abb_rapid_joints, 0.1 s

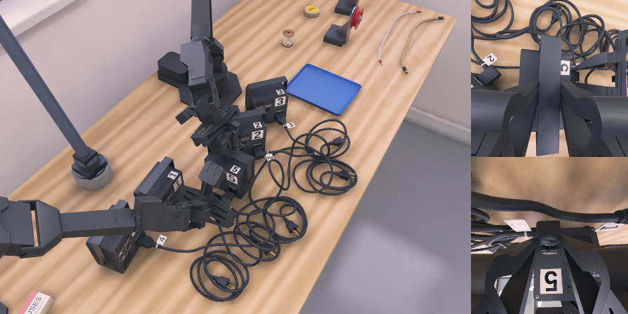R joints 55 43 73 56 32 -77, 360 109 43, 0 77 -64, -100 -1 -2, 26. L joints 56 -2 115 -24 48 -110, 333 179 128, 44 -11 -89, -1 -99 12, 18. Camera 700 -362 928, -34 53 -78, 84 54 0
T_ROB_R: MoveAbsJ [54.7,43.1,73.0,55.8,32.3,-76.9], vmax, fine, tool0;
T_ROB_R: g_MoveTo 26.2;
T_ROB_L: MoveAbsJ [55.8,-1.8,115.4,-24.4,48.2,-109.7], vmax, fine, tool0;
T_ROB_L: g_MoveTo 17.7;

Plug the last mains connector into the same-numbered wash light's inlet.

T_ROB_R: MoveAbsJ [55.4,43.1,72.1,51.4,31.4,-71.0], vmax, fine, tool0;
T_ROB_R: g_MoveTo 16.2;
T_ROB_L: g_MoveTo 7.2;
